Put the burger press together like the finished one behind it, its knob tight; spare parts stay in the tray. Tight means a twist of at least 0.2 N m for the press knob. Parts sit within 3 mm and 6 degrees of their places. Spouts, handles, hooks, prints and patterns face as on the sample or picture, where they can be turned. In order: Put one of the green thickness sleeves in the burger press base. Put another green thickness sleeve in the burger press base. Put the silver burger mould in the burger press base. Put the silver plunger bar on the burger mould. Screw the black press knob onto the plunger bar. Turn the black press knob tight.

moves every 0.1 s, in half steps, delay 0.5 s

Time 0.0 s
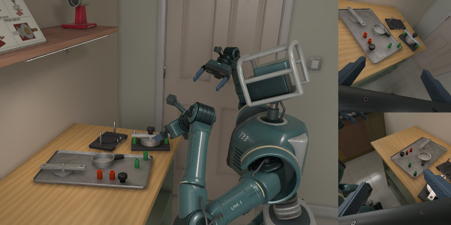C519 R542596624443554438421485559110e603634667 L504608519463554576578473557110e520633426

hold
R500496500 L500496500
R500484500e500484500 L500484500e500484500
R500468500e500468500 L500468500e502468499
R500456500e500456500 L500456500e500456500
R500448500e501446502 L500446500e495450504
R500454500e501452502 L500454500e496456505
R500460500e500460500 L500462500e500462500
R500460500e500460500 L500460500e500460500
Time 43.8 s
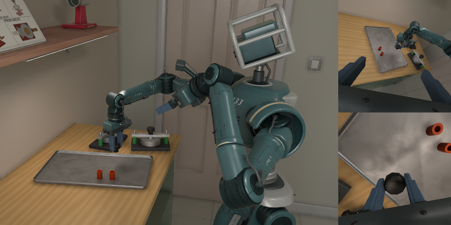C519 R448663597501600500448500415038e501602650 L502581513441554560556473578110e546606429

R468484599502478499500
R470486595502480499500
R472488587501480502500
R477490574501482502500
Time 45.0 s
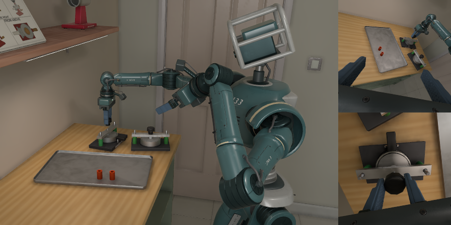C519 R430655651501600500487500401038e505599656 L502581513441554560556473578110e546606429

R500524500
R500518500
R500514500
R500510500
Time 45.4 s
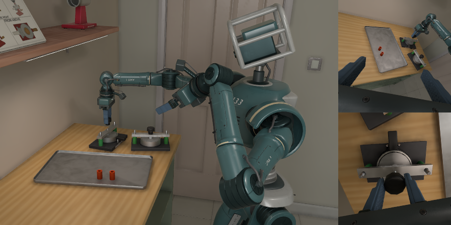C519 R430655652501600500488501401038e505599656 L502581513441554560556473578110e546606429

R500508500
R500508500
R500506500
hold
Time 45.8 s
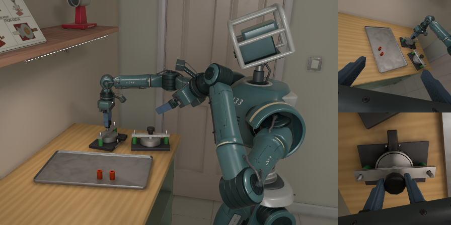C519 R430659652500600500488500401038e505601656 L502581513441554560556473578110e546606429

hold
R500504500500526500500
R500504500502554499500e499496498
R500504500502582499500
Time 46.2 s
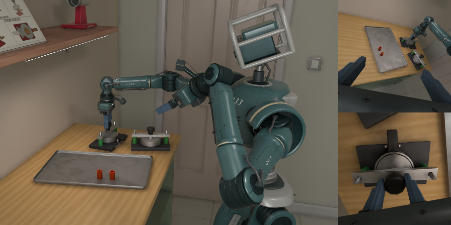C519 R430661652500600499488499401038e505602656 L502581513441554560556473578110e546606429

R500504500502602499500
R501504502502612499500
R501504502502614499500
R501504502502614499500
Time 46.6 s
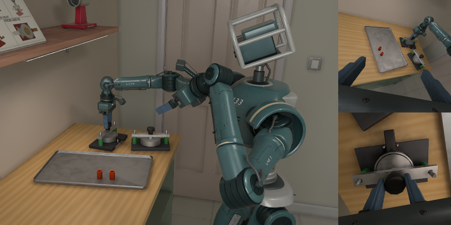C519 R430661652500600499476500403038e505602656 L502581513441554560556473578110e546606429

R501504502502614499500
R501504502502614499500
R501504502502616499500
R501504502502616499500
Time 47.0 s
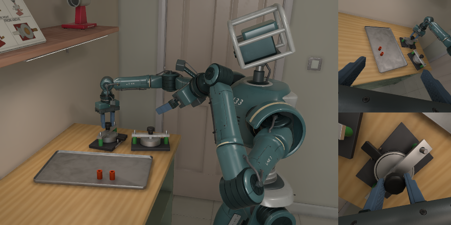C519 R430661652500600500417500444038e505601656 L502581513441554560556473578110e546606429

R503504500500614500500e498494501
R503504500499614498500
R503504500499614498500
R501504502499614498500
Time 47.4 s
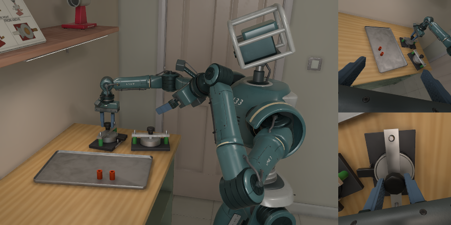C519 R430661652500600500403500524038e505602656 L502581513441554560556473578110e546606429

R501504502499614498500
R502504499499614498500
R502504499500614500500
R502504499500614500500
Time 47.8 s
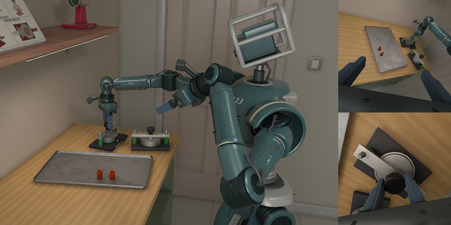C519 R430661652501600501452500588038e504601656 L503581513441554560556473578110e546606429

R500504500499614498500
R500504500497614500500
R500504500498616501500
R500504500500614500500
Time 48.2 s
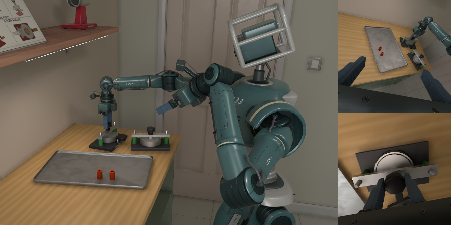C519 R430661652501600501532499595038e504601655 L502581513441554560556473578110e547606429

R500504500500614500500
R500504500500614500500
R500504500500614500500e502494503
R500504500500614500500
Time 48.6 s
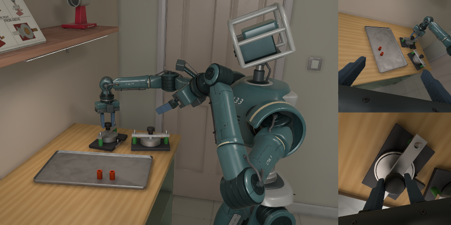C519 R430661652501600500592499540038e504601655 L502581513441554560556473578110e546606429

R500504500500612500500
R500504500500594500500
R500504500500570500500
R500504500500538500500
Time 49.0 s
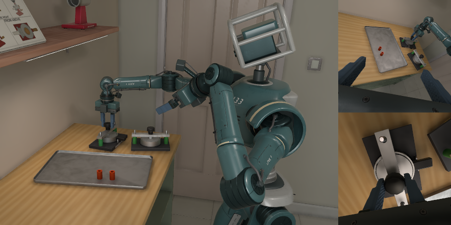C519 R430661652501600499591499459038e504602656 L503581513441554560556473578110e546606429

R498504501502514499500
hold
hold
R500500500500500500500
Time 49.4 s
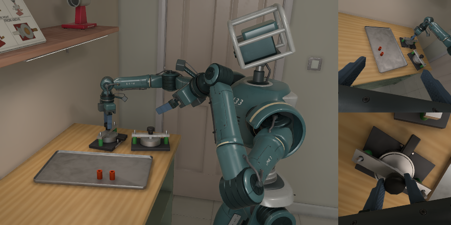C519 R430661652500600499536499407038e505601656 L503581513441554560556473578110e546606429

hold
hold
hold
R500502500500476500510
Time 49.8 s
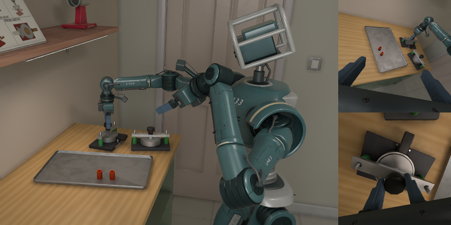C519 R430661652501600499530499405038e505601656 L503581513441554560556473578110e546606429

R500504500500450500500
R500504500500424500500
R500502500501402502500
R500500500500390500500
R500498500500390500500
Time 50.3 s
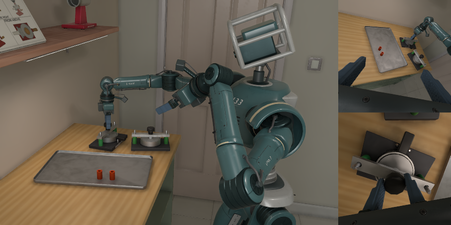C519 R430661652501600499530499405038e505601656 L502581513441554560556473578110e546606429

R500500500500390500500
R501500502500388500500
R500500500500388500500
R499500498498390501500
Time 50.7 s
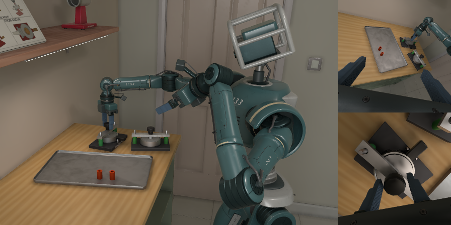C519 R430662652501600500574499432048e505601656 L502581513441554560556473578110e546606429

R500500500500390500500
R501500502500388500500
R500500500500388500500
R500500500500390500500
